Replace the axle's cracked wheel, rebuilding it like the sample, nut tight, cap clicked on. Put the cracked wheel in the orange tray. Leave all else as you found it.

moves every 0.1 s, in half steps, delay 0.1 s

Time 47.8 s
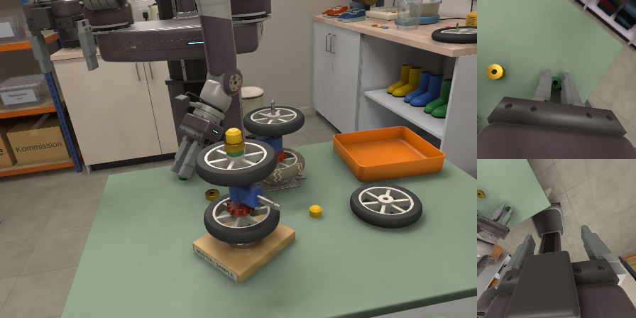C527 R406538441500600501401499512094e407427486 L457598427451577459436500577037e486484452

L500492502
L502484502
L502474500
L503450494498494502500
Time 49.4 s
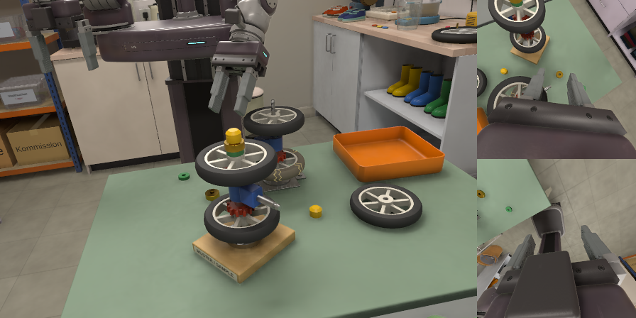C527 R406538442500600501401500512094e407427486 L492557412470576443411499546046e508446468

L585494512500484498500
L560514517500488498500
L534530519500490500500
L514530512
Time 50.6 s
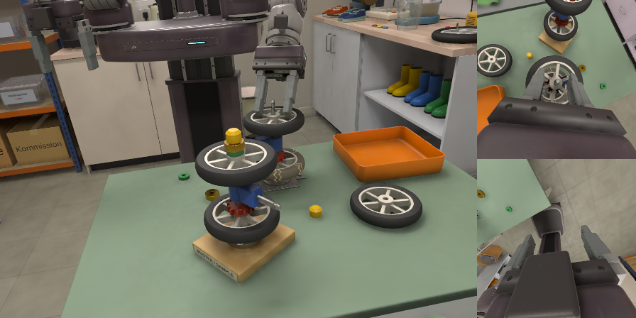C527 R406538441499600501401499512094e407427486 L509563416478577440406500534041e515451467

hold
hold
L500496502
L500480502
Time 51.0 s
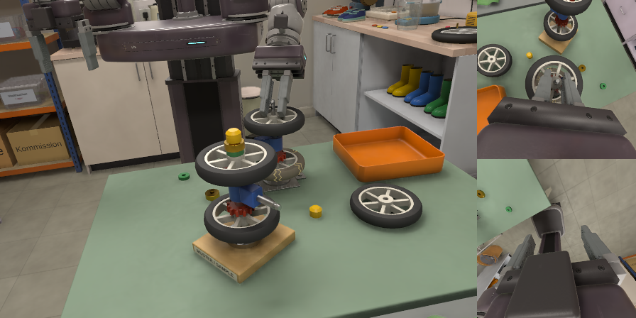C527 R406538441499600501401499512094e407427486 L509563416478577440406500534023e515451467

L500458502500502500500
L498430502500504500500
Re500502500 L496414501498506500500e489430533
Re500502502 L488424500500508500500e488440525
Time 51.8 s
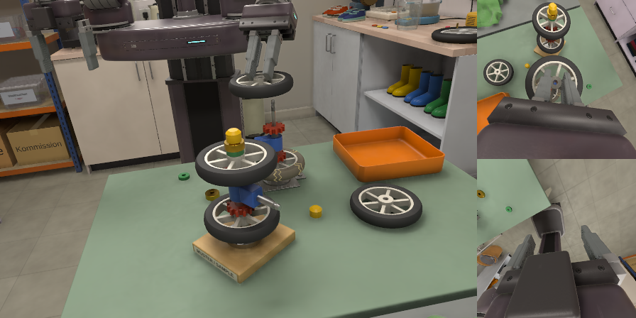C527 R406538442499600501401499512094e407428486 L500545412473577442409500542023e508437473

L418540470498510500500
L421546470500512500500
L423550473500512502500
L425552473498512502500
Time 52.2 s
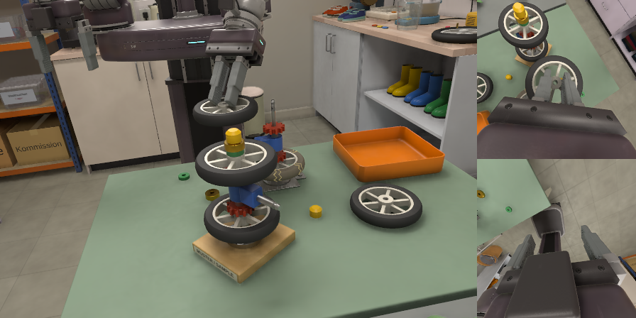C527 R406538441499600501401499512094e407427486 L480557404468577445413500550023e501446463

L427552473498512502500
L429554475500512500500
L429558475500512500500
L431562476498510502500
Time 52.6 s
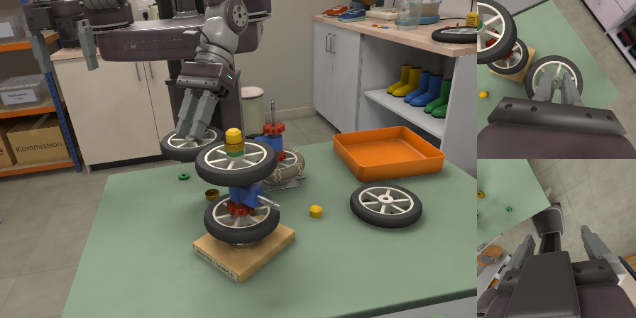C527 R406538441499600501401499512094e407427486 L466568399464577448418500557023e492458453

L434562478498510502500
L438566479500510500500
L448568480500508500500
L465564489498506502500
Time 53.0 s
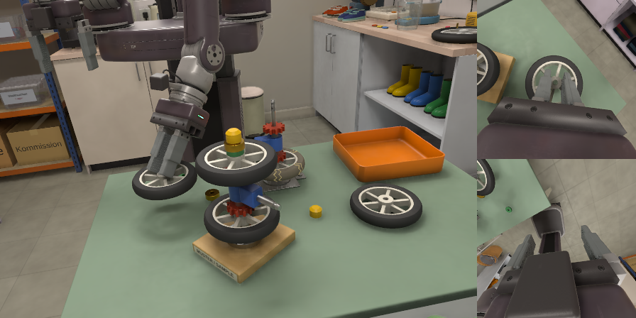C527 R406538441499600501401499512094e407427486 L453583393460577450422500563023e484473445

L482556495498506502500
L494542501
L500528502
L502516502
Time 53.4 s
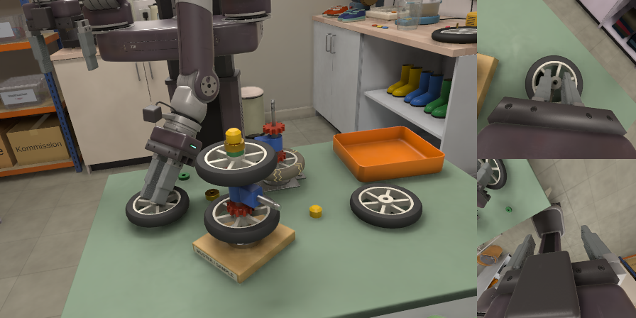C527 R406538441500600501401499512094e407427486 L450593393458576451424500565023e482483443

L502508502
L502504502
hold
hold
L502498502500500498533
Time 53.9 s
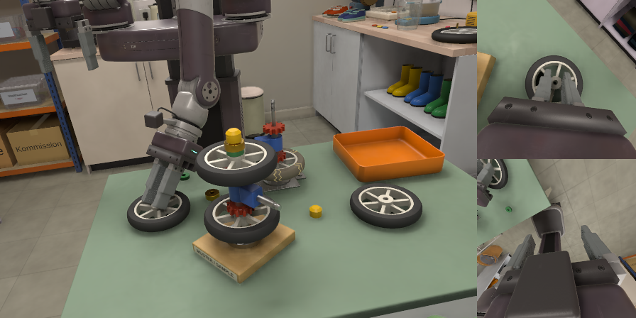C527 R406538442500600501401499512094e407427486 L450594393458576451424500565023e482484442

hold
L500496502500500500500
L500492502
L500482502
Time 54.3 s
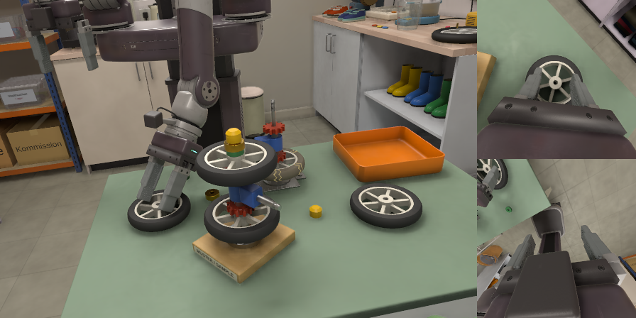C527 R406538441500600501401499512094e407427486 L451594393459577451424500565056e482483443

L504470503
L513446506500496500500
L529428512500492500500
L550422519500490500500
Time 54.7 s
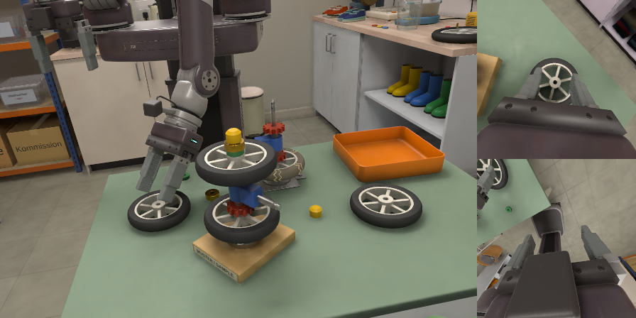C527 R406538441500600501401499512094e407427486 L453585394460577450422500563056e484473446

L567426526500488500500
L576434531500488500500
L580440532500486500500
L584446535502486500500
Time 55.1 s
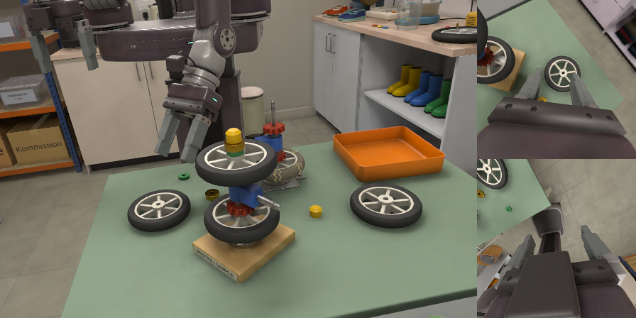C527 R406538442500600501401500512094e407427486 L467570399464576446417500556056e493458455

L586450535502486500500
L588452535500486500500
L590456535500486498500
L593466538500486498500
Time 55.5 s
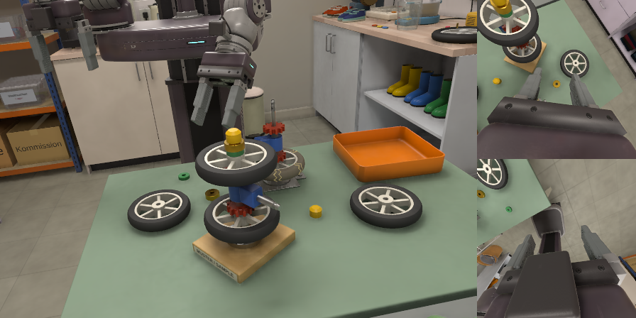C527 R406538441500600501401500512094e407427486 L488558408470576443411500546056e504448464

L595476540500486500500
L584498535500486500500
L571522529500488498500
L546544517500492498500
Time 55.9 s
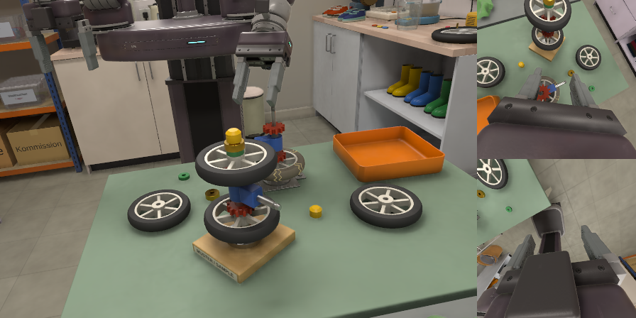C527 R406538442500600501401500512094e407427486 L504557414475576440408499538056e514447468

L521554507500494498500
L508546503
L504530503
L499518504500498500500
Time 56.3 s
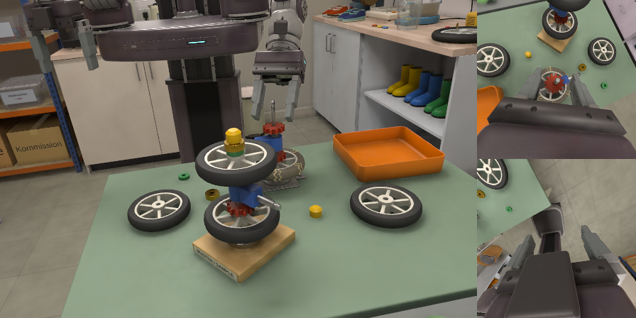C527 R406538441500600501401499512094e407427486 L509567416477577440406500535056e517455464

L500508502
L500504502
hold
hold
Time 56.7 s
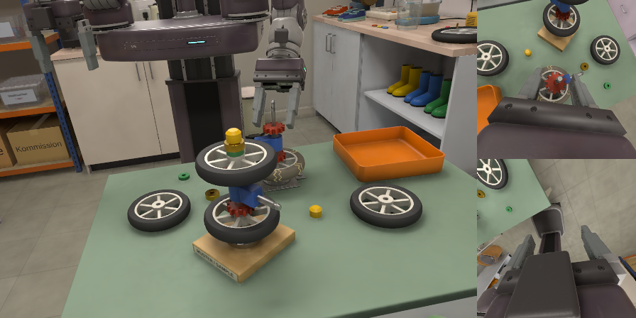C527 R406538441499600501401499512094e407427486 L509569416478576440406500534056e517456463

hold
L500498502500500500460
L500498502500500500460
L500498502500500500467
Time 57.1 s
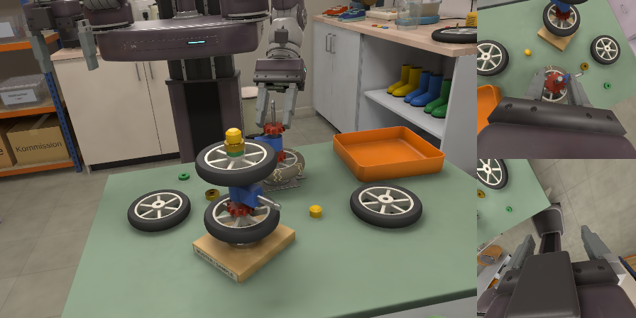C527 R406538441500600501401499512094e407427486 L509569416478576440406500534043e517456463

hold
L500484502
L500462502500502500500
L498434502500508500500
L497410504500518500500
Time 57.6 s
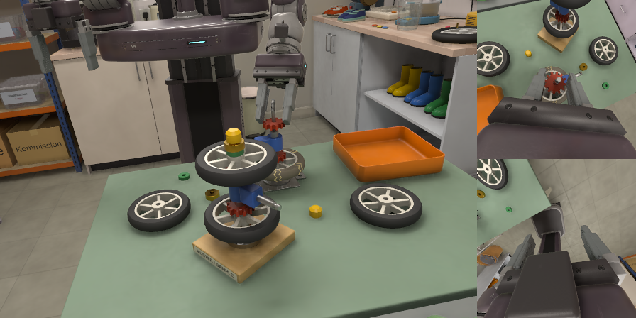C527 R406538441499600501401499512094e407427486 L509564416477577440407499536043e516450467

L505410509500522500500
L516436516500520500500
L534472529500520500500
L556502543500526500500
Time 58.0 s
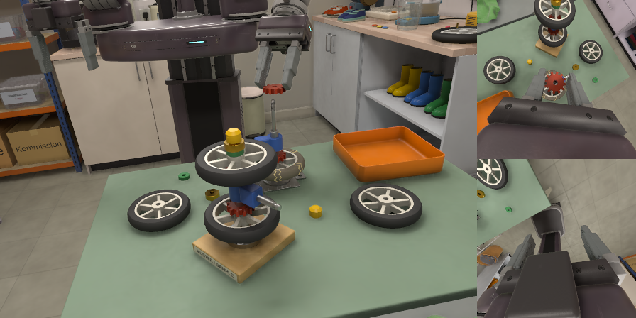C527 R406538442500600501401499512094e407427486 L511548418469576444413500549043e518439473

L567530550500530500500
L563554550502530500500
L552570542502532498500
L539580534500532498500
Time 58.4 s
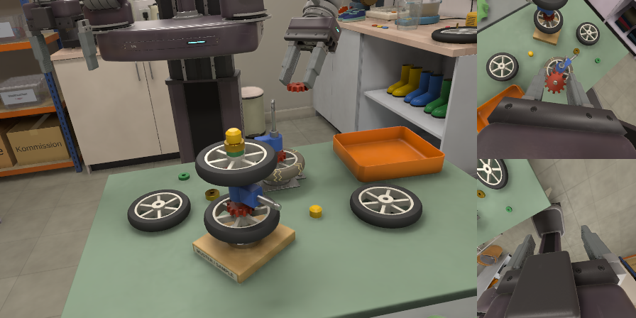C527 R406538442500600501401499512094e407427486 L524556428457576452425500566043e536447470

L528590526500532498500
L519594519500530498500
L512596514500528498500
L506596511500526498500
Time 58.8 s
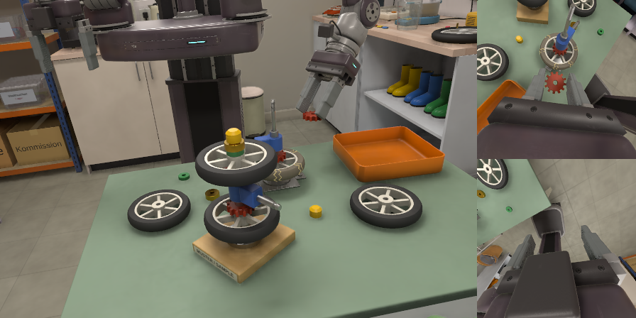C527 R406538441500600501401499512094e407427486 L530575433446576463443500582043e550466464

L501588506500522498500
L499572504500518498500
L499554504500512498500
L497536504
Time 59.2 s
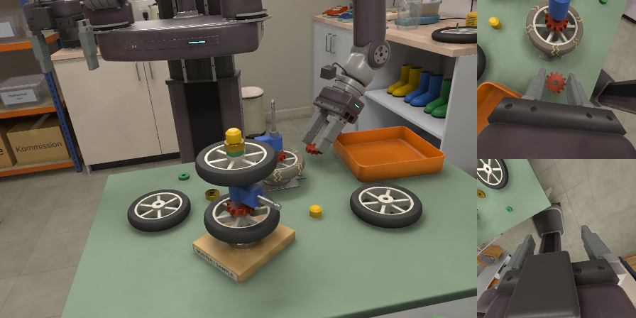C527 R406538441499600501401499512094e407427486 L531593434441576473457499590043e554482459

L498520502
L498512502
L500506502
hold
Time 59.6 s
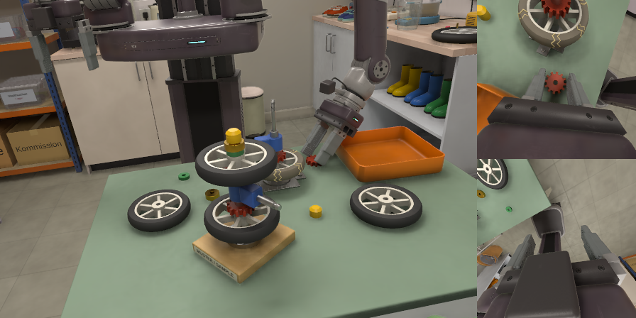C527 R406538442499600501401499512094e407427486 L531598434441576473458499591043e555485458

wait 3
L500500502
hold
hold
L498498502498500498510
hold
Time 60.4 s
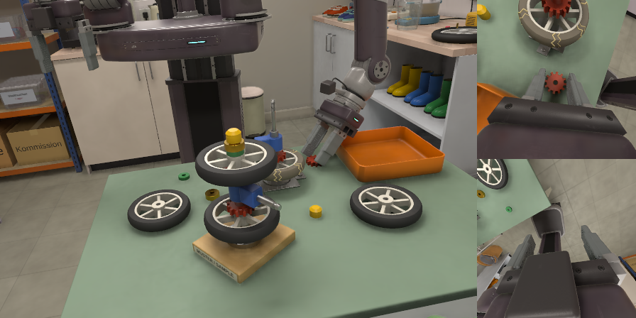C527 R406538441499600501401499512094e407427486 L531598434442577473458500591053e554485459

L498494502500500500500
L500490502
L500482502
L496472501500498500500
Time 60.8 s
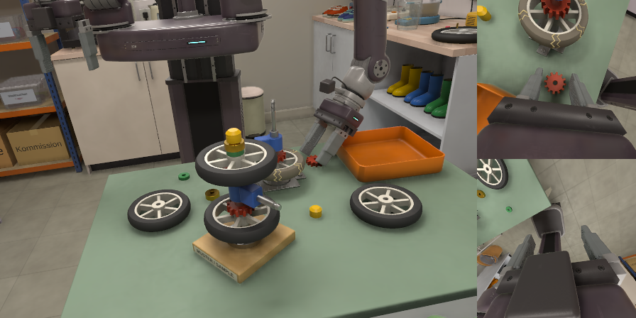C527 R406538441499600501401499512094e407427486 L531597434442577473458500591053e554483459

L488452498500486500500
L479436493500474500500
L469434489498466500500
L464440485498464502500
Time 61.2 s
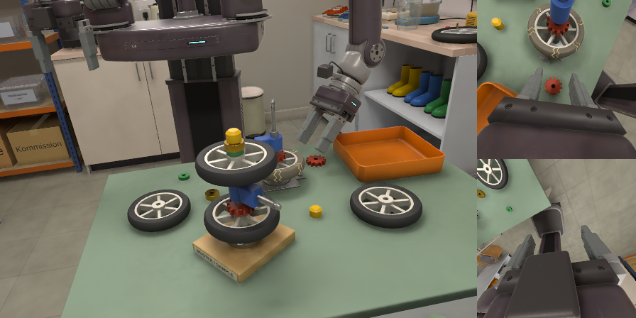C527 R406538441499600501401499512094e407427486 L528586433446577466446500584053e549471462

L464446483500464502500
L464452481500464502500
L463456476500464500500
L462456472498464500500
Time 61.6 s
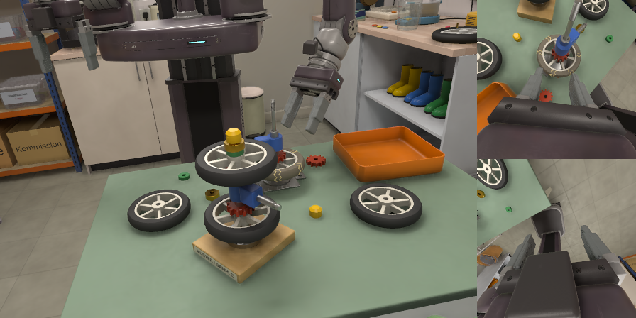C527 R406538441499600501401499512094e407427486 L520575428458577452425500566053e536460464

L458460468498462502500
L459466462498464502500
L464482458500468502500
L472498459500474502500
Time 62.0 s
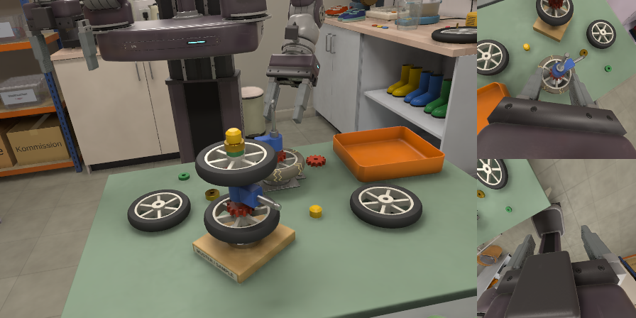C527 R406538442499600501401499512094e407427486 L512567420473577442410500543053e521454464

L483512475498486500500
L495520493
L502518502
L502512502
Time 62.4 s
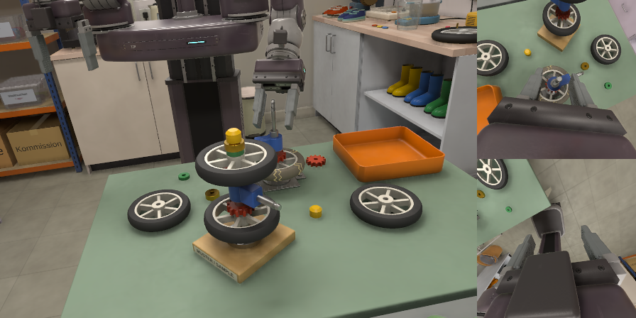C527 R406538441499600501401499512094e407427486 L509571416478577440406500535053e518458461

L500504500500500500500
L500500502
hold
hold
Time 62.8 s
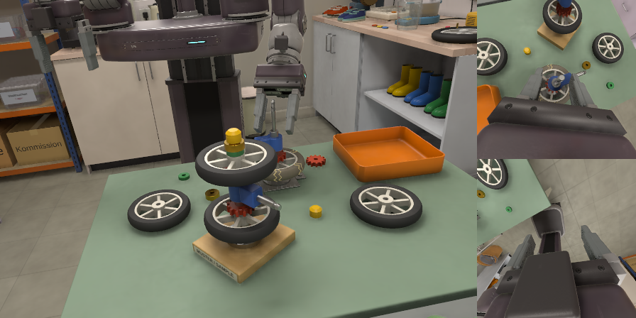C527 R406538441500600501401499512094e407427486 L509572416478577440406500535053e518459460

L500498502500500500460
L500498502500500500460
L500498502500500500475
hold
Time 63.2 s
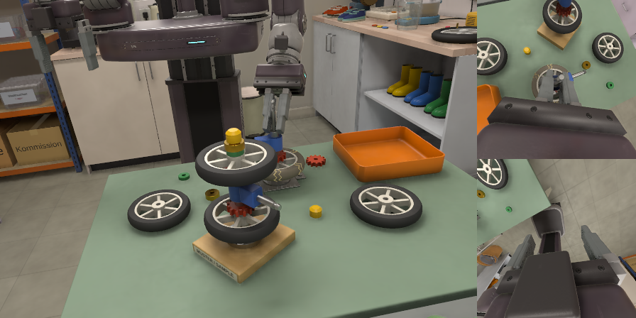C527 R406538441500600501401499512094e407427486 L509572416478577440406500535016e518458460

L500496502
L500484502500500500494
L500468502
L500444502
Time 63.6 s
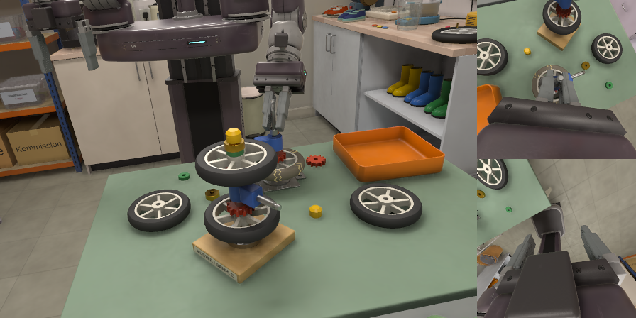C527 R406538441499600501401499512094e407427486 L509568416478577440406500535016e517455462

L500426502
L500420502
L502424500
L515442494
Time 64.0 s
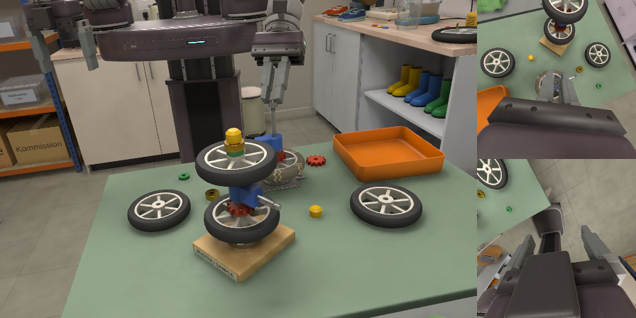C527 R406538442499600501401499512094e407427486 L509552416478577440406500534016e514442471

L533466483
L553496469
L570518462
L570540462
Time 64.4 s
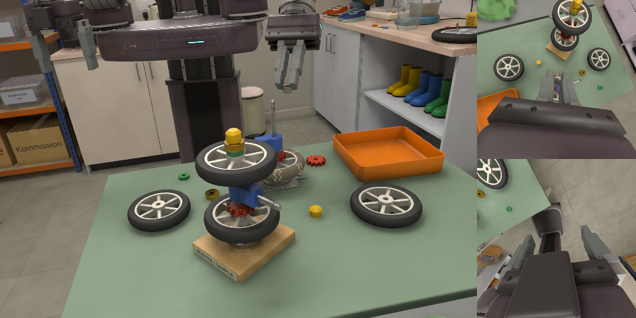C527 R406538441500600501401500512094e407427486 L522552409477577440406499535016e520442468

L561558467
L546572474
L535580483
L526586490
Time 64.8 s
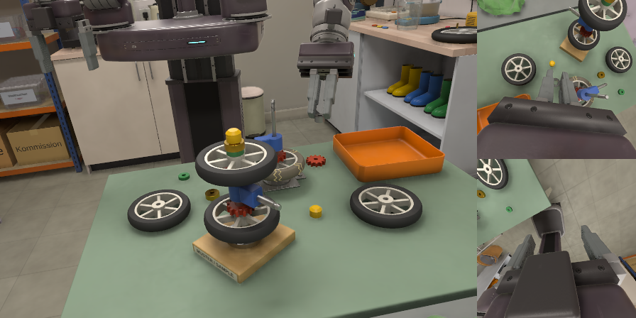C527 R406538441500600501401499512094e407427486 L530566404477577440406499535016e531456458

L517590492e534582462
Re500502498 L511590496e527582466
L506588499
L502576502
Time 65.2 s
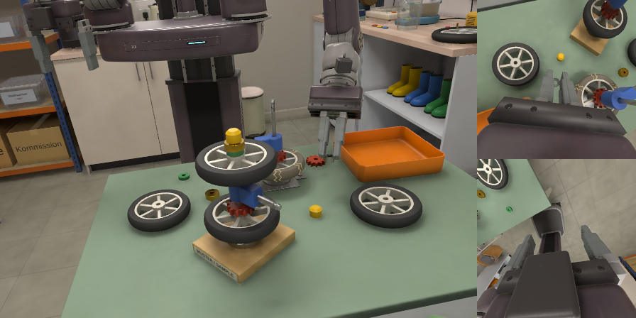C527 R406538441500600501401499512094e407427486 L533586402477577440406499535016e537474451

L499560504
L497542504
L498528502
L500516502
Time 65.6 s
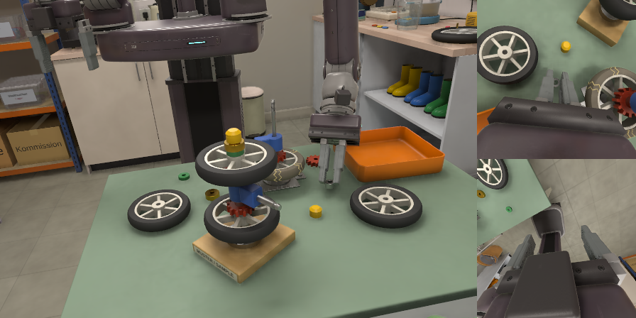C527 R406538441499600501401499512094e407427486 L533597402478577440406500535016e539484449

L497508504
L498502502
hold
hold
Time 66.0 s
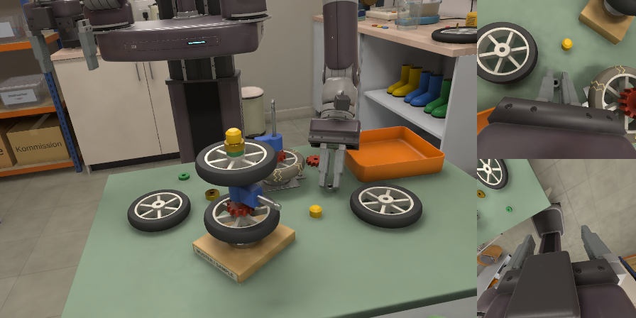C527 R406538442499600501401499512094e407427486 L533598402478577440406500535016e539485449

L498500502500500500538
L498498502
L500494502
L500490502
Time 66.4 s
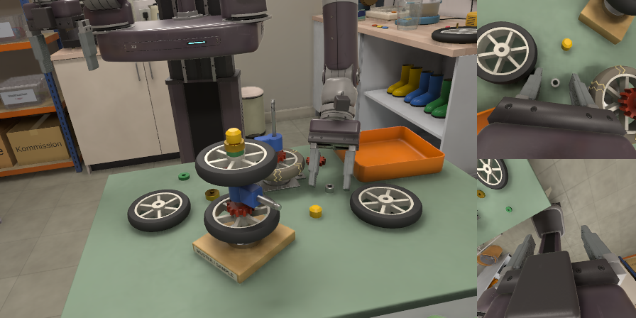C527 R406538441499600501401499512094e407427486 L533598402478577440406500535054e539485449

L500480502
L498468502500502500500
L495444503500512500500
L493424505500524500500
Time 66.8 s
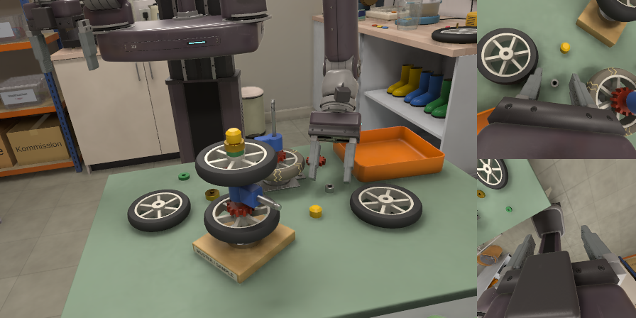C527 R406538441499600501401499512094e407427486 L533590402476577441407500538054e538478450

L487418508500532500500
L482422512500534500500
L478430515500534500500
L471434518500534502500
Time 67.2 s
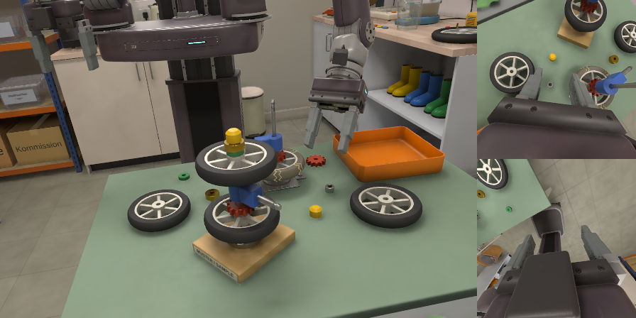C527 R406538441499600501401499512094e407427486 L530574404463577448419501559054e538464453

L467436519500536502500
L464440523502536500500
L458444526502534500500
L454446528500534502500
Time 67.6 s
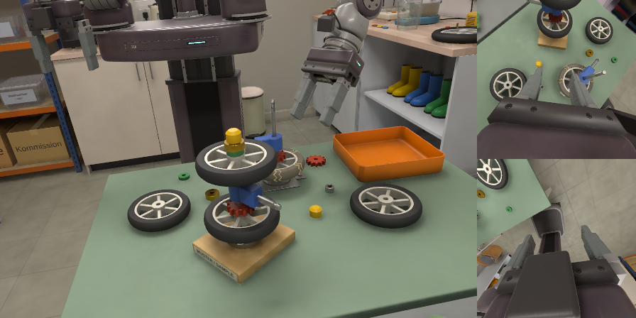C527 R406538441499600501401499512094e407427486 L523561408451577459436500577054e534453456

L449446531500536502500
L447450533500534500500
L449458533502530500500
L453468530502524502500
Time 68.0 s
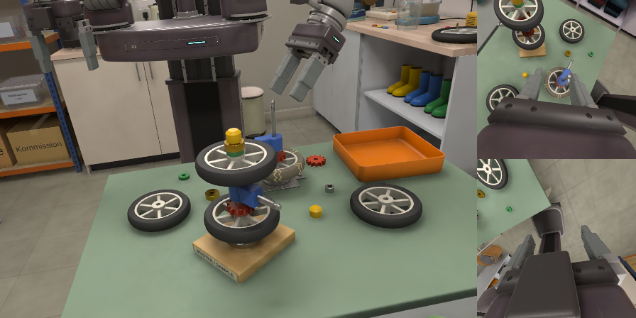C527 R406538441499600501401499512094e407427486 L511550415442577473458500591054e528445459

L467486521500518502500
L480502513500512502500
L489508506
L495508503
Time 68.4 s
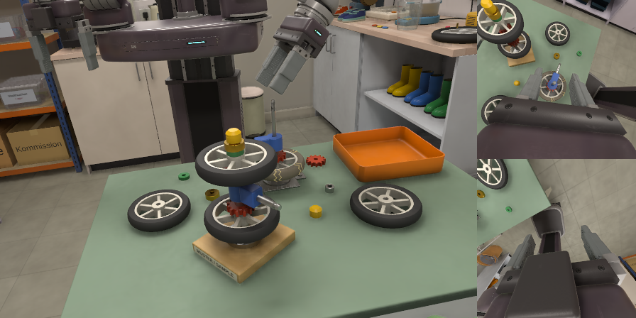C527 R406538441499600501401499512094e407427486 L507550417440576477465500594054e526445459

L500504502
hold
hold
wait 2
L500512502
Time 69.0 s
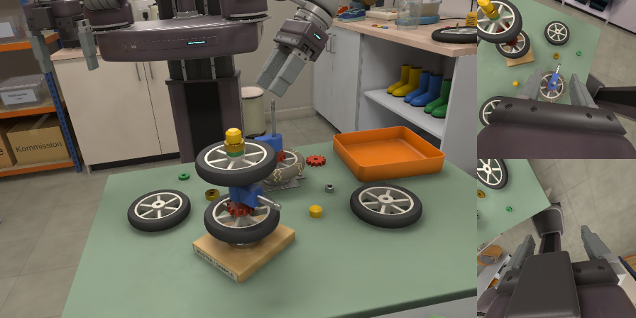C527 R406538441499600501401499512094e407427486 L507551417440576477465500594054e526445459

L500530502
L498556502
L498576502
L500576502
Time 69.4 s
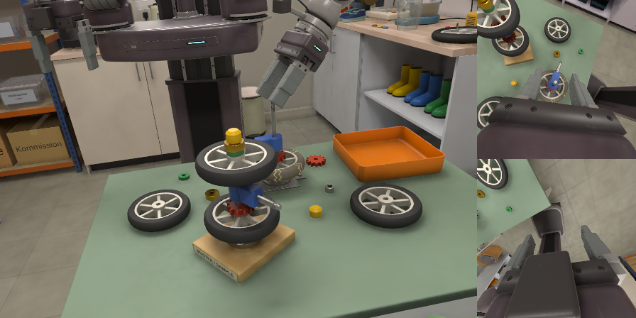C527 R406538441500600501401499512094e407427486 L507560417439576478465500594054e530454453

L500566502
L500546502
L499530504
L500516502
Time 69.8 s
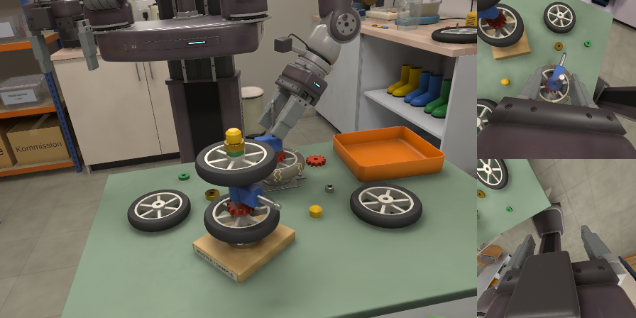C527 R406538441499600501401499512094e407427486 L507573417439576478465499594054e532463449

L500510502
L498504502
hold
hold
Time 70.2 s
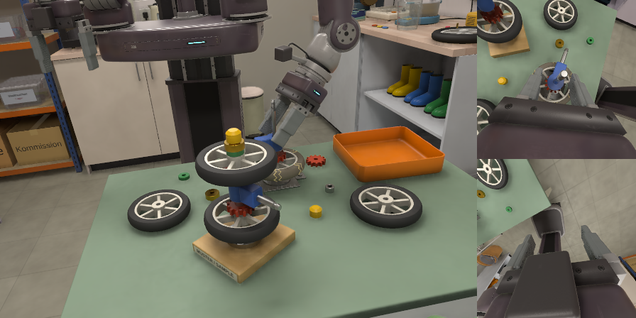C527 R406538441499600501401499512094e407427486 L507576417439576478465500594054e533465448

hold
L500498502500500498460
L500498502500500498460
L500498502500500500471
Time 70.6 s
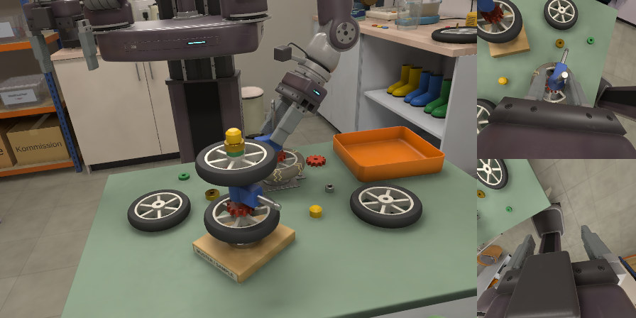C527 R406538441499600501401499512094e407427486 L507576417440577478465500594030e532464448

hold
L500494502
L497476504
L497452504498498500500
L498424502498496500500
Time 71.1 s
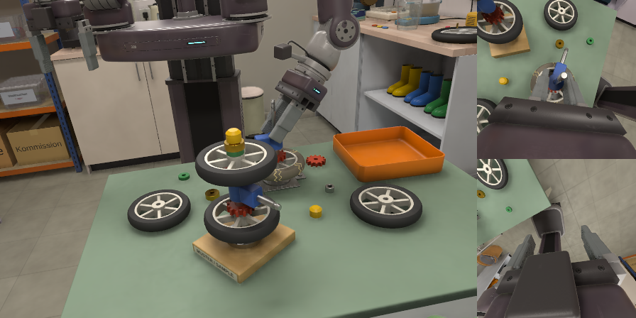C527 R406538441499600501401499512094e407427486 L507572417440577477464500593030e531460450

L500404502500494500500
L498396502502492502500
L496402501500492502500
L483434504500492502500
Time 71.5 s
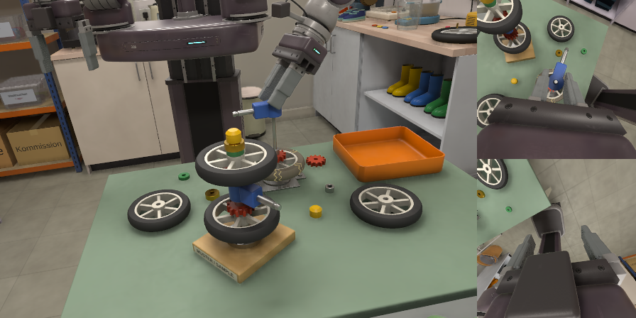C527 R406538442499600501401499512094e407427486 L507552417442577474459500591030e525444461

L469470508500494500500
L450508511500494500500
L433534512500492502500
L432550512500490502500
